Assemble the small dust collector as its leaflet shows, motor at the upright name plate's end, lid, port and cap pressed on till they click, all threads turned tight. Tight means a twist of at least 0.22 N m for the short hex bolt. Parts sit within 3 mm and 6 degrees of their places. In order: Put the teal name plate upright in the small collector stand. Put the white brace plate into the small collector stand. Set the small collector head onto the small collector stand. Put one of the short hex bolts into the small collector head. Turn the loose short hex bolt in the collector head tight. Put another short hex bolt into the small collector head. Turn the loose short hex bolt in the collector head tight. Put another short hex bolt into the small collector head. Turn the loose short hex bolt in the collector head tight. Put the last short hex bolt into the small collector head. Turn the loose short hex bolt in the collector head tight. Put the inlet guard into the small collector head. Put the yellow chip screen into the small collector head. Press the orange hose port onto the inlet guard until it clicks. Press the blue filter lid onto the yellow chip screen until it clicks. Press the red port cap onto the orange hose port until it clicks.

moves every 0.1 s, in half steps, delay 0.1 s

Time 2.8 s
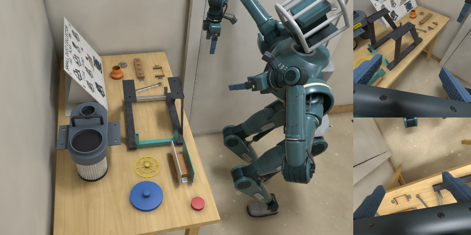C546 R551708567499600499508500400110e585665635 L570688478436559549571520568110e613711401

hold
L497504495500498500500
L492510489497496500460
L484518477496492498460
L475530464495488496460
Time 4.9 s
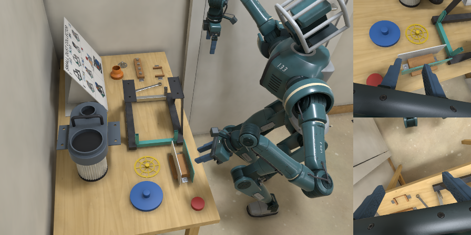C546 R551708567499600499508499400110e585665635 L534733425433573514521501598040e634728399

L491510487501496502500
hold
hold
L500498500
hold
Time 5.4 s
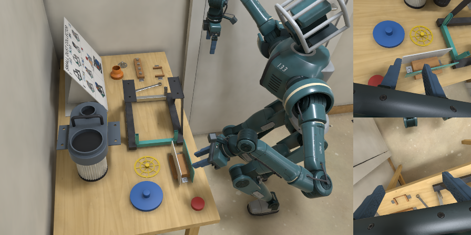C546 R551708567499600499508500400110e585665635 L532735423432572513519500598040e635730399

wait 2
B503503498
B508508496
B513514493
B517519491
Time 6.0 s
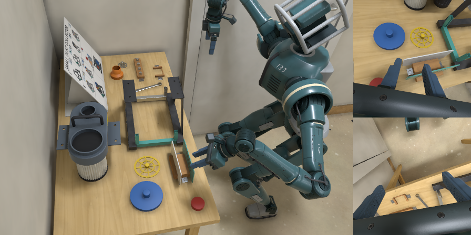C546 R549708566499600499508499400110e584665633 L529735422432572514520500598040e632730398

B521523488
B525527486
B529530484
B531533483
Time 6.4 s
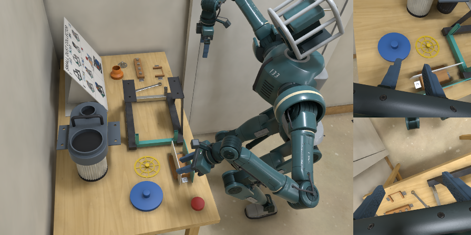C546 R542708558499600499504499400110e579665625 L516735415432572516523500597040e620730388

B532534482
B533535481
B534536481
B533535482
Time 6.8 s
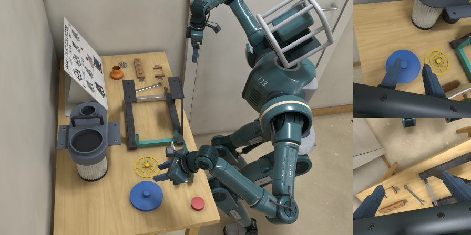C546 R530708548499600499498499400110e572665613 L497735406433572520529500596040e599730374

B531533483
B529531484
B526528485
B522524487
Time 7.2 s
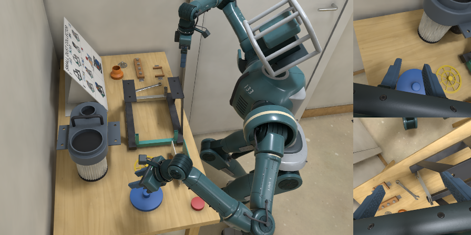C546 R520708540499600500493500400110e563665601 L480735400434572523533500594040e578730361

B518519490
B514514493
B509510495
hold
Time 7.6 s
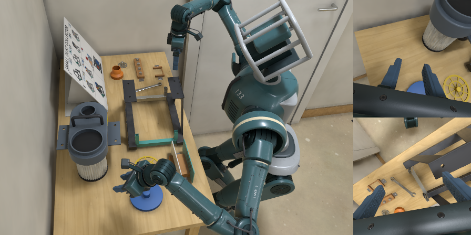C546 R512708534499600500490500400110e558665594 L468735395435572526536500593040e565730354

hold
hold
hold
hold
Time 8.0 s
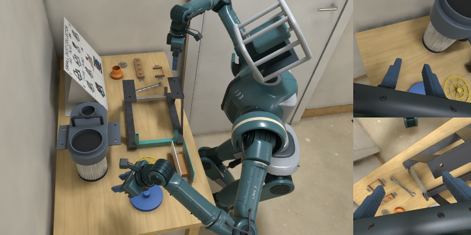C546 R512708534499600500490499401110e557665594 L467735395435572526537500593040e563730353

R500498500 L500498500
R500492500e500492500 L500492500e500492500
R500484500e500482500 L500484500e500484500
R500474500e500474500 L500474500e500474500
R500466500e500466500 L500466500e500466500
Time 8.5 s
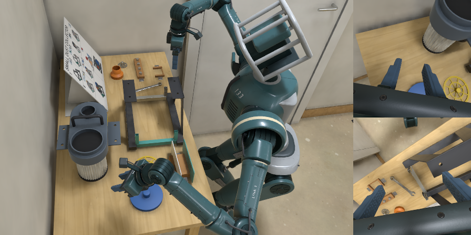C546 R512706534499600500490500401110e557663594 L467733395435572526537500593040e563728353

R500458500e500460500 L500456500e500458500
R500450500e499456498 L500448500e497452500
R500448500e500456497 L500450500e497454500
R500454500e502458499 L500456500e499458498
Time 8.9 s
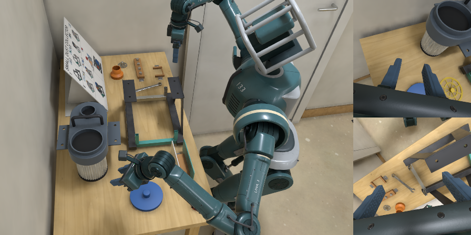C546 R512697534499600500490500401110e557655593 L467723395435572526537500593040e563719353

R500464500e500462500 L500464500e500462500
R500464500e500462500 L500464500e500462500
R500464500e500462500 L500464500e500462500
R500464500e500462500 L500464500e500462500
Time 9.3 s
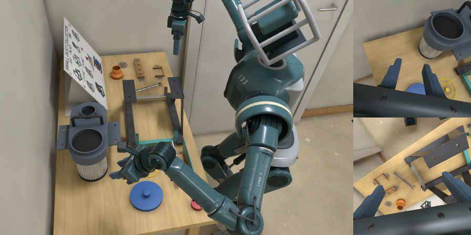C546 R512688534499600500490500401110e558646593 L467715395435572526537500593040e563710353

R500460500e500462500 L500460500e500462500
R500460500e500462500 L500460500e500462500
R500462500e500462500 L500462500e500462500
R500464500e500462500 L500464500e500462500
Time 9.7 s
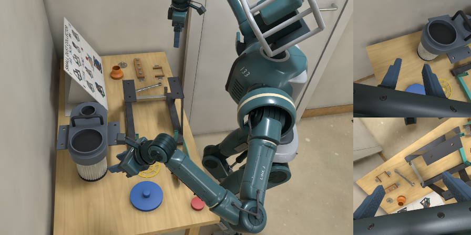C546 R512679534499600500490499401110e558637593 L467706395435572526537500593040e563701353

R500464500e498462501 L500464500e501462502
R500462500e498460501 L500462500e501460502
R500456500e500456500 L500456500e500456500
R500456500e502456499 L500454500e500456500
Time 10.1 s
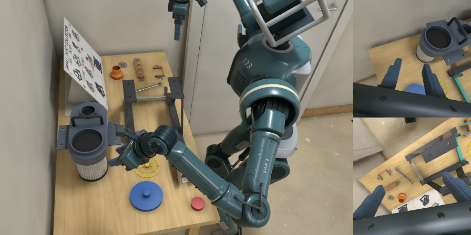C546 R512670534499600500490500401110e557629593 L467697395435572526537500593040e563693353

R500458500e500458500 L500458500e500458500
R500458500e500458500 L500460500e500458500
R500458500e500458500 L500460500e500458500
R500458500e500458500 L500458500e500458500
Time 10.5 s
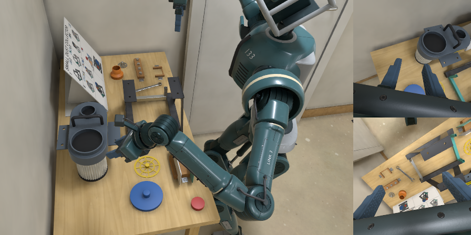C546 R512661534499600500490500401110e557619593 L467688395435572526537500593040e563683353

R500458500e500458500 L500458500e500458500
R500460500e500458500 L500460500e500460500
R500466500e498462501 L500466500e503464500
R500474500e500466503 L500474500e504468502
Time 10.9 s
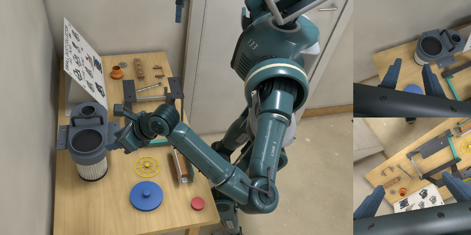C546 R512652534499600500490500401110e558610593 L467679395435572526537500593040e563674353

R500484500e498478501 L500484500e503480500
Re500492500 L500492500
hold
L500498500
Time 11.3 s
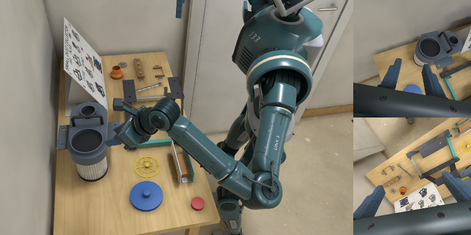C546 R512648534499600500490500401110e557605594 L467675395435572526537500593040e563670353

hold
hold
R501506492500504497500
R503516483499508496460
R505532472499514491460
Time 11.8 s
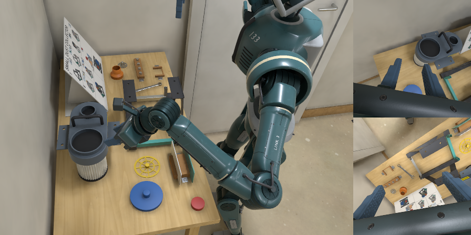C546 R512649533500600500489500401110e557605593 L467675395435572526537500593040e563670353

R507544461496520488460
R508556448497524485460
R509564440496528483460e461504469
R511566436493530483460
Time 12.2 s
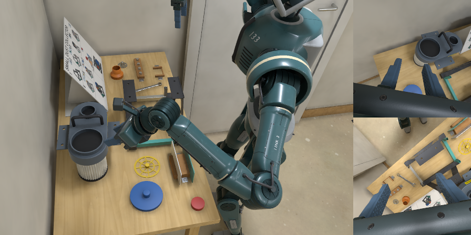C546 R513656527507600498477499403088e551606589 L467675395435572526537500593040e563670353

R510566437493530483460
R510566437491528484463
R509566435490530485500
R509564435490530485500e463524472
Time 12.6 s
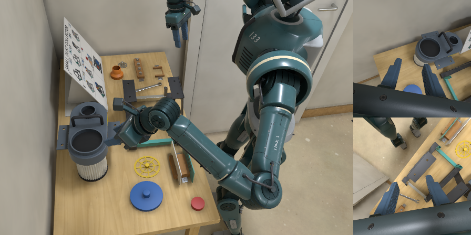C546 R515673511520597489454500411047e541610582 L467675395435572526537500593040e563670353

R509564435490530485500e465526471
R509566435488530486500e466532472
R506566435486530488500
R506564435486530488500
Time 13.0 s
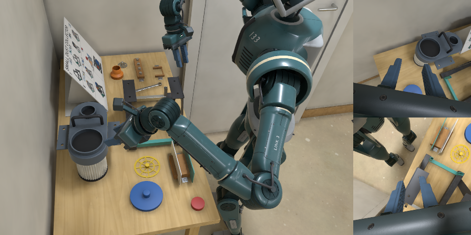C546 R517688496527593476435500424028e533616575 L467675395435572526537500593040e563670353

R506566435486530488500
R505566433485530489500
R503564434483530490500
R501564436484530491500e478546472
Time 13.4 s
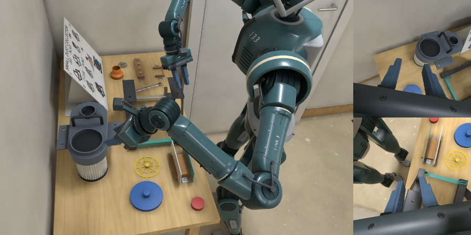C546 R519702482529587461419500441028e526626570 L467675395435572526537500593040e563670353

R503564434483530493500e479546466
R503566434483530493500e482544467
R501564436482530495500e484548467
R500556444485526496500e487544468
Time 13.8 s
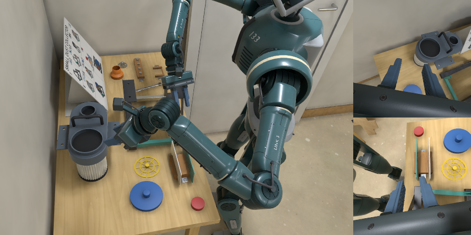C546 R520717467524579444408500460028e521637562 L467675395435572526537500593040e563670353

R501548453486522498500e489538466
R499534467490518500500
R498520480494510499500
R499510491497504500500
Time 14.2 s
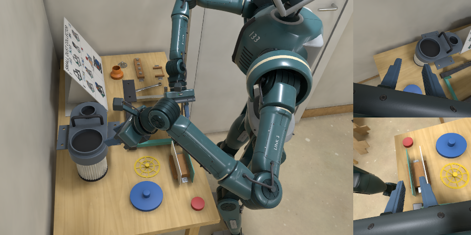C546 R520727457516573433403500477028e519645556 L467675395435572526537500593040e563670353

hold
hold
hold
R502504496
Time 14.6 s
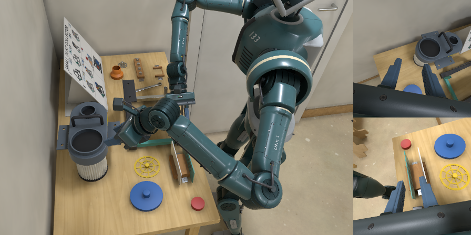C546 R520728455515572432402500478028e519646555 L467675395435572526537500593040e563670353

R504512492
R509522484
R513530476
R518538470
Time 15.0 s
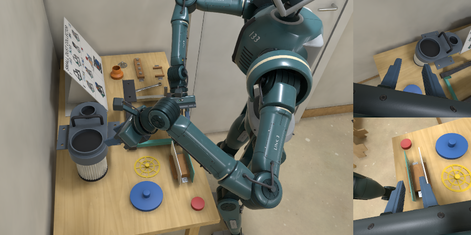C546 R521732453515572432402500478028e518647552 L467675395435572526537500593040e563670353

R520544466
R519546465
R516542467
R515540473501498502500
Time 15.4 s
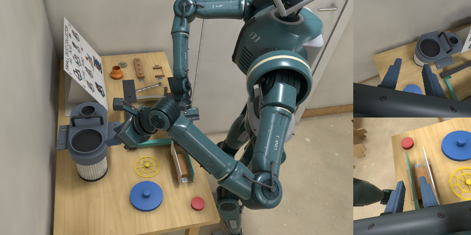C546 R525741445515572432402500478028e518653542 L467675395435572526537500593040e563670353

R512536479
R507532483500500500500
R505530487
R502528489
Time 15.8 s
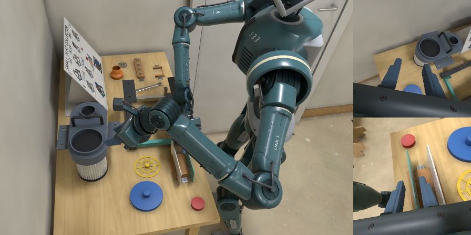C546 R528749441516572432403500477028e519659536 L467675395435572526537500593040e563670353

R500526490
R501522492
R503520493
R501514494
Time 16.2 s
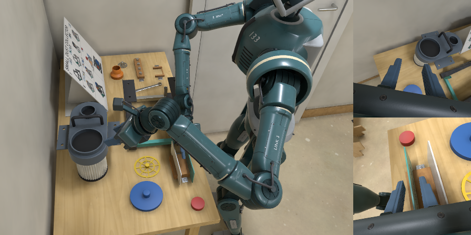C546 R528754439516572432403500477028e520666534 L467675395435572526537500593040e563670353

R500508497
hold
R500502500
R500500500500500500472
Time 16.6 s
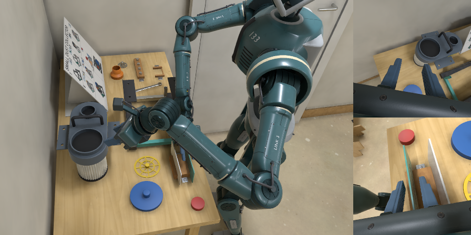C546 R528756438515572432403500477028e521668533 L467675395435572526537500593040e563670353

hold
hold
hold
hold
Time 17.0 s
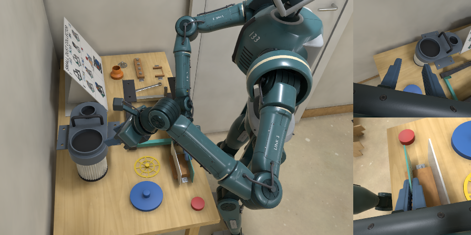C546 R528756438515572432403500477003e521668533 L467675395435572526537500593040e563670353

hold
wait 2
R500494500
R500486500
R500476500
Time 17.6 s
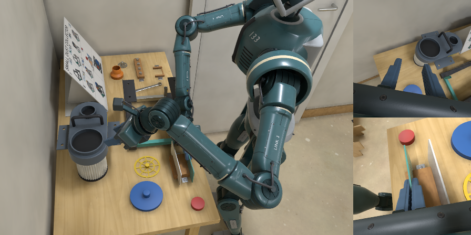C546 R528756438515572432403500477002e521667533 L467675395435572526537500593040e563670353

R498466501
R491454504500504500500
R479446508500510500500
R468446513500516500500
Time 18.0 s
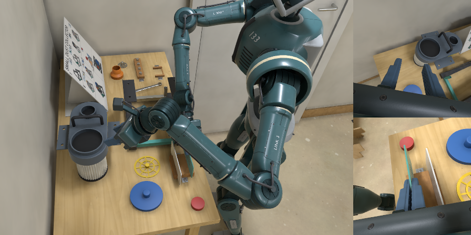C546 R527747439514572432402499480002e519659533 L467675395435572526537500593040e563670353

R459448519500522500500
R455456519500530500500
R455464519500534500500
R458470517500534500500e512432465
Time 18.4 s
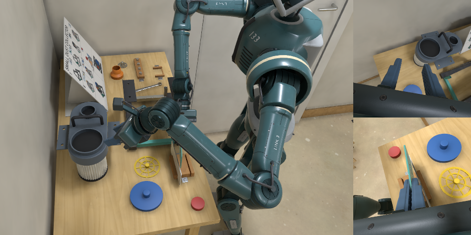C546 R518736442501572430400500499002e517641530 L467675395435572526537500593040e563670353

R463476516500536500500e513448469
R467480516500536500500e514454471
R469478515500536500500e515458473
R468480513500534500500e514464478
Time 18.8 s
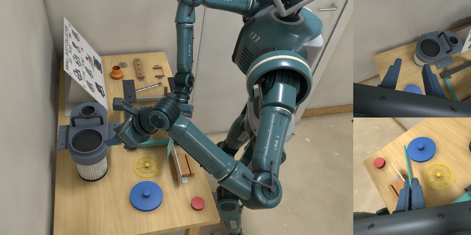C546 R510731446482571432403500525002e520628523 L467675395435572526537500593040e563670353

R466480514501534502500e512472482
R467480516501536502500e511474485
R467482516500536500500e509478489
R465484517500536500500e507486493
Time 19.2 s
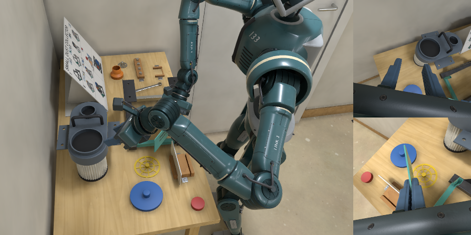C546 R503726449464572440414500550002e523621519 L467675395435572526537500593040e563670353

R465486517500536500500e507486493
R468490517500534500500e506492491
R471498518500534500500e501502494
R478508520500534500500e496512498
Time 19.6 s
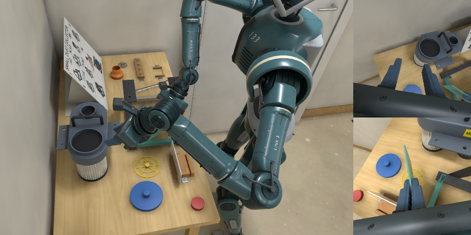C546 R495724453450572451430500572002e524619517 L467675395435572526537500593040e563670353

R484516523500534500500e491524504
R490522524500534500500e487534506
R497524527500534500500e485540510
R501524529500534500500e486542512
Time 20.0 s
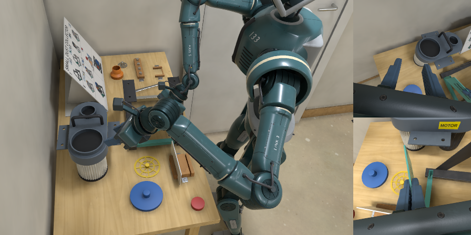C546 R492727458440572464448500586002e523624518 L467675395435572526537500593040e563670353

R502524530500534500500e488546514
R501520529500532500500e486548522
R500514524500526500500e489542522
R501510519500518500500e492534520
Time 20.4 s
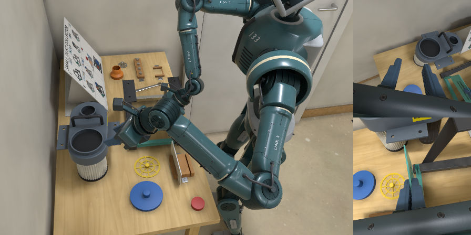C546 R492733465433572482474501597002e520634521 L467675395435572526537500593040e563670353

R501506512500512500500e494524516
R499502506e497512509
hold
R500500500
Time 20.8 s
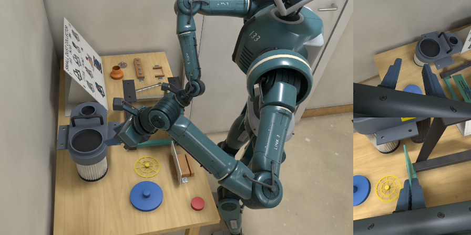C546 R492734467432572487482501598002e518639525 L467675395435572526537500593040e564669353

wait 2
R502502499
R500504497e499512506
R499506496e499524508
R500510497501500502500e496528512
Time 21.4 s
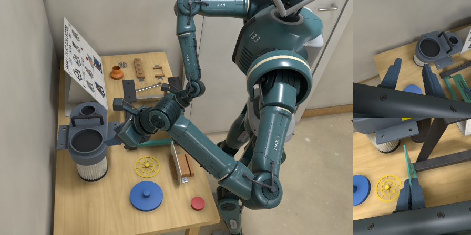C546 R492735467432572487482500598002e518640525 L467675395435572526537500593040e563670353

R502512496e497524507
R500512497e499522508
R502512499e499528513
R500508500e499522513
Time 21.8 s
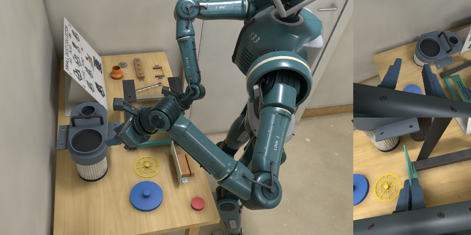C546 R493737466431571487481500598002e518646527 L467675395435572526537500593040e563670353

R500506500e500518510
R500504500e500516510
Re500510507
hold
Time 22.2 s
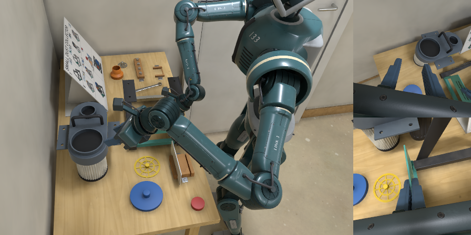C546 R493738466431572487482500598002e518650530 L467675395435572526537500593040e563670353

R500500500
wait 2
R500504500
R500508500e501520509
R502514499e502530513
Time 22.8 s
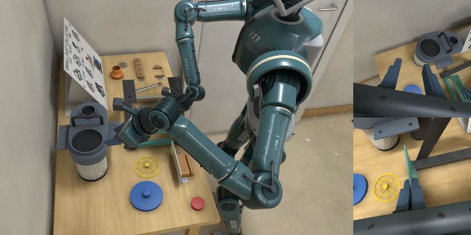C546 R492739466431571487482500598002e518651530 L467675395435572526537500593040e563670353

R500520500e502530510
R497530500e505540511
R497534500e509550516
R497530500e509544513
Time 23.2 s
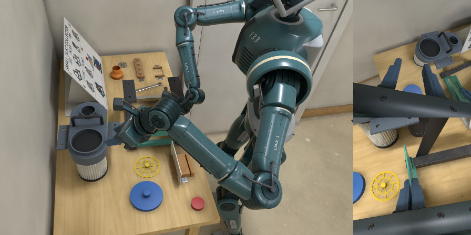C546 R493743466432572487482500598002e518658532 L467675395435572526537500593040e563670353

R497526500e509534509
R497522500e507528507
R497516500e507524507
R497510500
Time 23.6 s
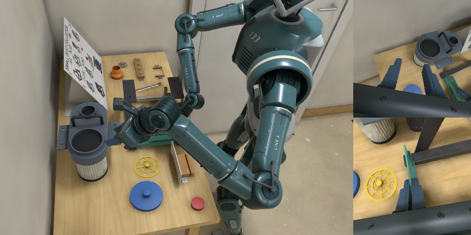C546 R493749466431572487482500598002e520667534 L467675395435572526537500593040e563670353

hold
hold
hold
R499502498500500500521
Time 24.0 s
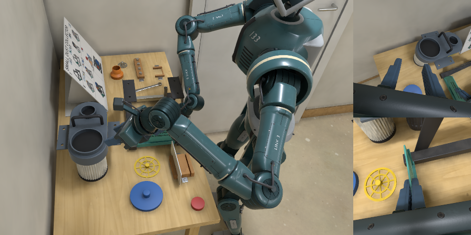C546 R493750466431572487482500598002e521669535 L467675395435572526537500593040e563670353

R502500499
R503500498
hold
hold
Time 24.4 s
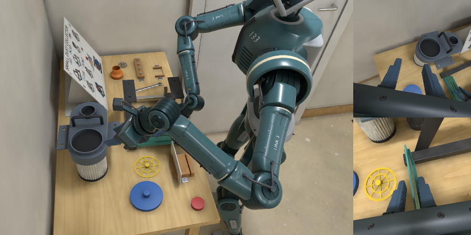C546 R493750466431572488482500598023e521669535 L467675395435572526537500593040e563670353

hold
R503494500
R506488501
R509478503
R513468501
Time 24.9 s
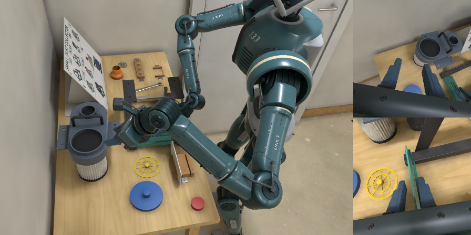C546 R494749466431572487482500598023e521668535 L467675395435572526537500593040e563670353

R512462496498498501500
R510460490497496502505
R503460476491492504500
R497466461485488506500
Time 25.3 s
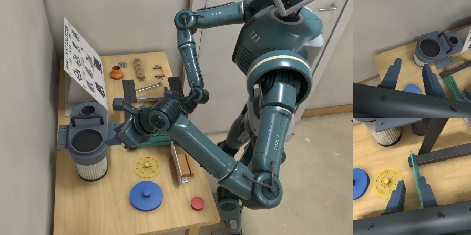C546 R496740465431570484479502598028e519664537 L467675395435572526537500593040e563670353

R491470448480482507500
R488470440477480506500
R489470439477478506500
R495470440479476508500
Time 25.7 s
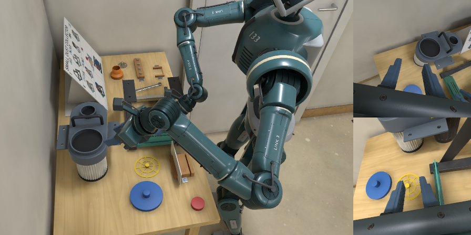C546 R495734455431564468468513594028e519662537 L467675395435572526537500593040e563670353

R499468440480474507500
R502468440480472507500
R508466441482470505500
R513468445485468506500
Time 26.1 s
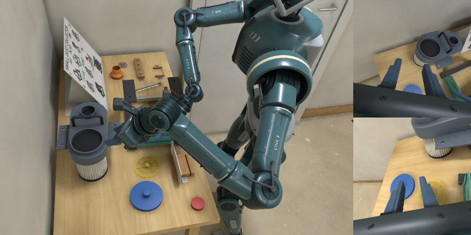C546 R494726440437553443447526581028e519662538 L467675395435572526537500593040e563670353

R517466447485466506500
R520470452487466506500
R524474457490466507500
R527476462493466505500
